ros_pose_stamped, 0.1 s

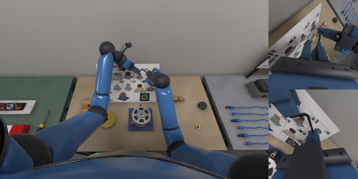R 599 -55 246, 72 17 -67, 64 -53 55, 4. L 593 31 287, 14 -63 -77, -76 -56 33, 20. Base. Camera 99 5 849, 53 4 -84, 8 -100 0
right_pose: {position: {x: 0.5993, y: -0.0550, z: 0.2456}, orientation: {x: 0.785, y: 0.469, z: 0.386, w: 0.121}}
right_gripper: {position: 0.0042}
left_pose: {position: {x: 0.5932, y: 0.0310, z: 0.2872}, orientation: {x: 0.861, y: -0.376, z: 0.200, w: 0.278}}
left_gripper: {position: 0.0202}
base: {forward: 0.0000, left: 0.0000, turn_left: 0.000}

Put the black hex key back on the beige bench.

right_pose: {position: {x: 0.5997, y: -0.0550, z: 0.2452}, orientation: {x: 0.846, y: 0.348, z: 0.398, w: 0.064}}
right_gripper: {position: 0.0003}
left_pose: {position: {x: 0.5839, y: 0.0471, z: 0.2853}, orientation: {x: 0.865, y: -0.369, z: 0.212, w: 0.266}}
base: {forward: 0.0001, left: 0.0001, turn_left: 0.000}
